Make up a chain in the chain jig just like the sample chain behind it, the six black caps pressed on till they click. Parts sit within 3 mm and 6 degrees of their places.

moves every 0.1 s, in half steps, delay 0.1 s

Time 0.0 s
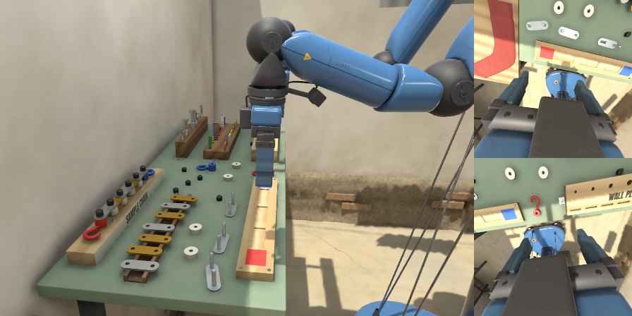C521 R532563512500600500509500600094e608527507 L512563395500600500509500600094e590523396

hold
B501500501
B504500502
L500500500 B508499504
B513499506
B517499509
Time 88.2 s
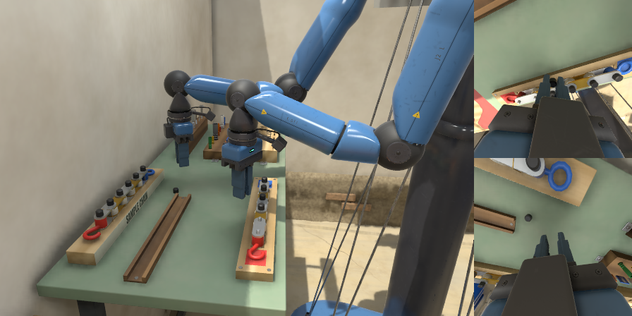C521 R459595482500600500462500592021e538542497 L504592427500600501560500580015e576551404

R485530433 L543510425
R490526449500498502500 L532516443
R494518468 L520514466
R497510488498500500500 L507506485
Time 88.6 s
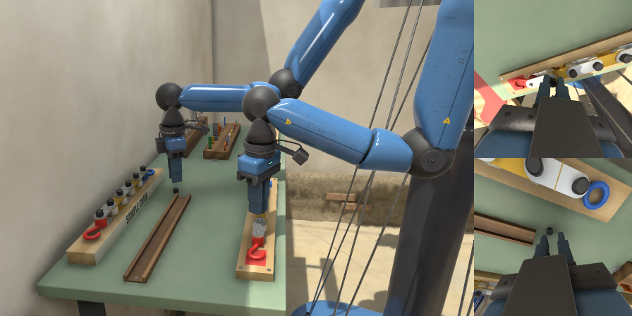C521 R456601469500600501461499592021e533538491 L512594413500600500560499580015e588553399

R500502498
L500500502
hold
hold
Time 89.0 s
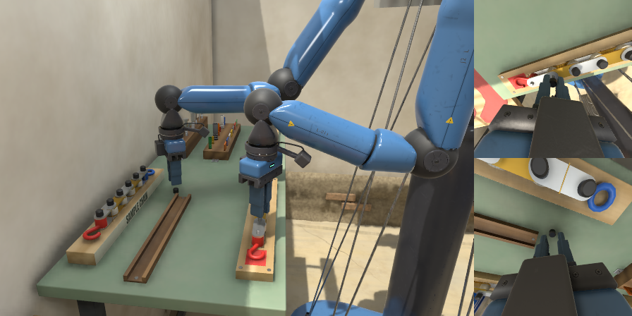C521 R456602468500600500461500592021e533538491 L512594412500600500560500580015e589553398

hold
L502500498
hold
hold
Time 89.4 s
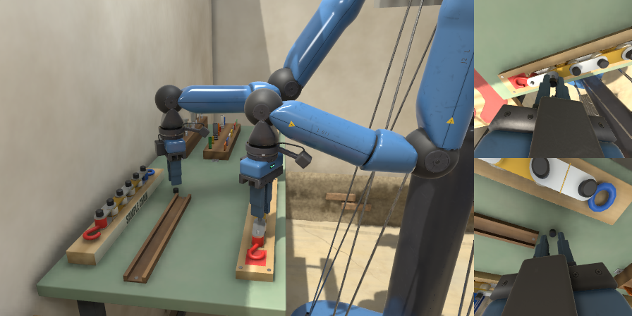C521 R456602468500600500461500592021e533538491 L513594412500600500560500580015e589553398

hold
R500500500500490500506 L498504500
R500502500500476500500 L498510502
R500502500500456500500 L500510502
R500504500500438500500 L500510500500500500510
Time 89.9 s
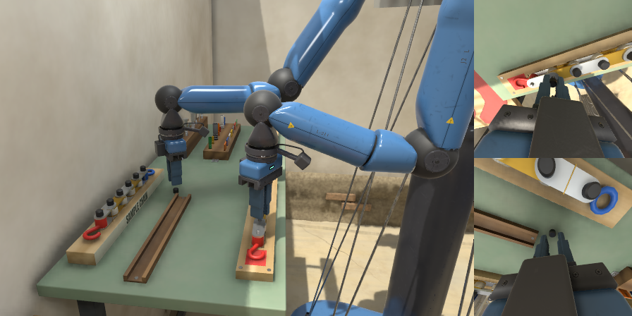C521 R456602468500600500453500588021e533538491 L512595412500600500560500580015e589553398

R500506498500426500500 L500510500500500500509
R500506498500420500500 L500510500
R500506500500422500500
R502504500500430500500
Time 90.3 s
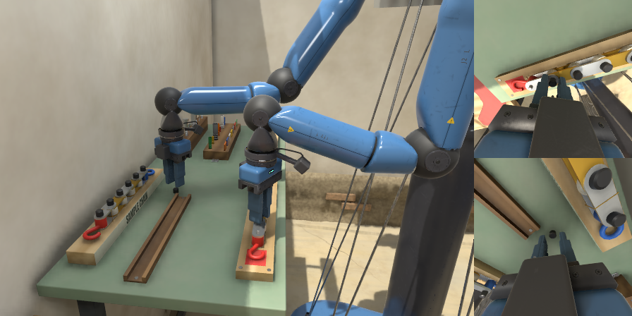C521 R456604468500600500414500552027e532538490 L512598412500600500560500580024e589553398

R502502500500448500500
R502504500500468500500
R500510500500486500500 L502496500
R500516500 L502490500
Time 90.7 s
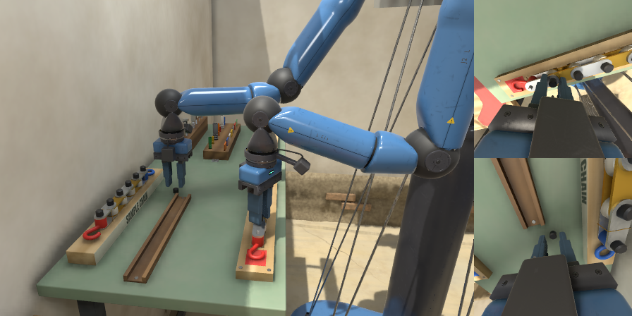C521 R456605468500600500401500514027e532538490 L512598412500600500560500580024e590553398

R500520500 L502478496
R500520500500500502473 L503470492500500500476
R500512500 L510476479
R502504500500500500500 L518486467
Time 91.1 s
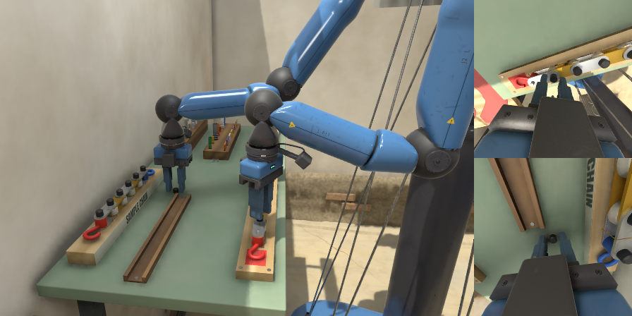C521 R456609468500600500401500512027e532537490 L513593411500600500560500580024e589553398

L525492458
L526492452
R500500500 L528494448
L526494446
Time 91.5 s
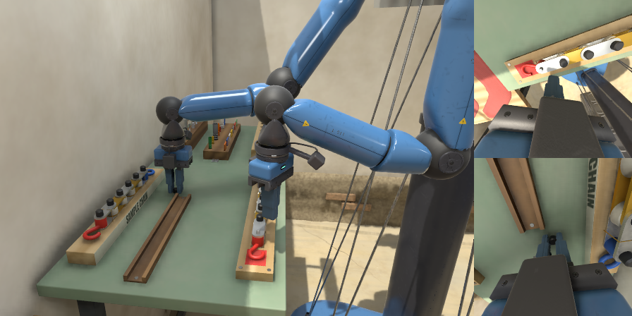C521 R456609468500600500401500512015e532537490 L518591402500600500560500580000e595553397

R500496500 L526496448
R500490500 L526498450
R502478500 L528500448
R504470496 L528502448
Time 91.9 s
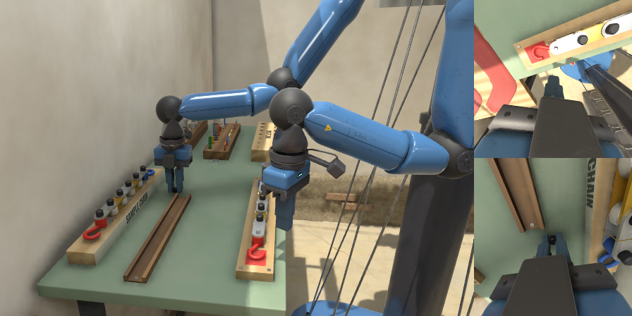C521 R456608468500600500401500512015e532537490 L524590391500600500560499580000e600553398

R515472481500504500500 L528502448
R529478464500508500500 L528504448
R550480438500510500500 L528506448
R564478419500514500500 L526506448
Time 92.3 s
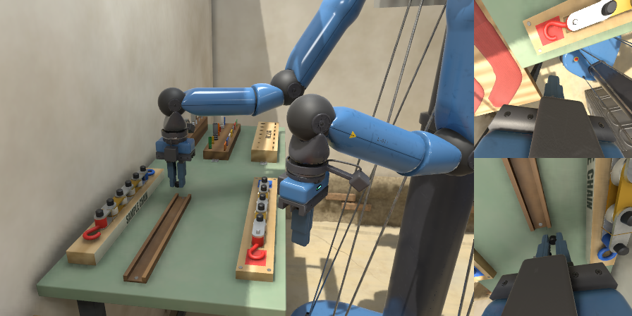C521 R459603464500600500401500515015e535539489 L530591379500600500560500580000e604552401

R573476408500516498500 L524508450
R575478406500518498500 L523508456
R575482404500518500500 L518508469
R575484404498518500500 L511506481
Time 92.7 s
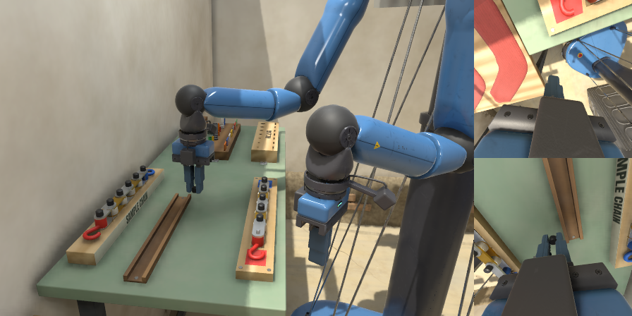C521 R475598445500600501404500527015e544543484 L535593368500600500560500580000e605552403

R575484406498518498500
R575486406500516498500 L502500498
R575488404500516500500
R575492404498518500500 L500500500
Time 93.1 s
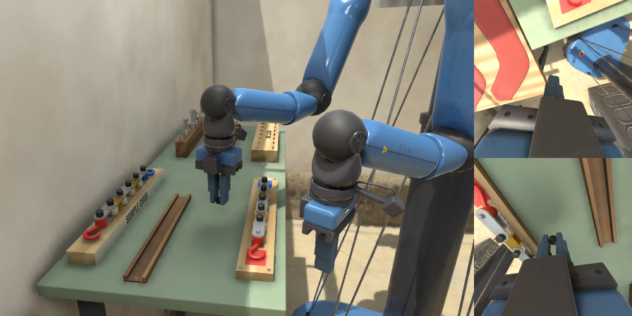C521 R492594424500600500408500539015e551543477 L537593366500600500560500580000e605552404

R570496413498516498500
R562498421500514498500
R546500442500512500500
R528504466
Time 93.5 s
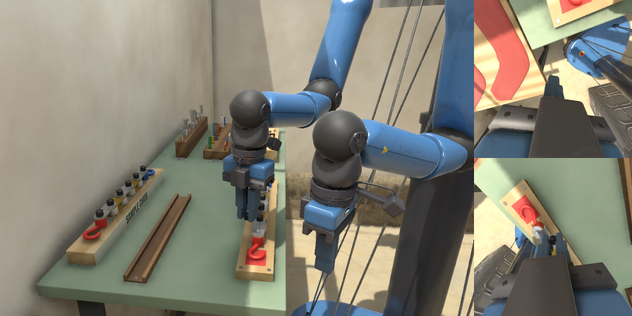C521 R507593404500600500414500550015e554541468 L537594366500600500560500580000e605552404

R511504485498502500500
hold
hold
hold
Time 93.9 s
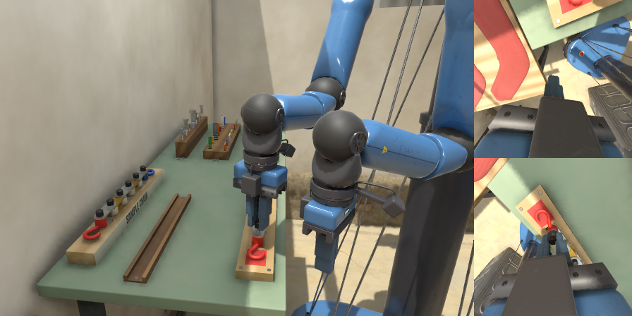C521 R511594400500600500415500553015e555540466 L537594366500600500560500580000e605552404

hold
hold
R502504500
R502510498
R502512500
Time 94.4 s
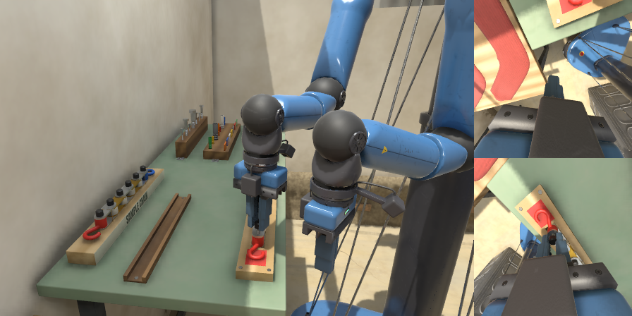C521 R511595400500600500415500553015e555540466 L537594366500600500560500580000e605552404

R500510500500500500510
R500510500500500500509
R500508500
hold
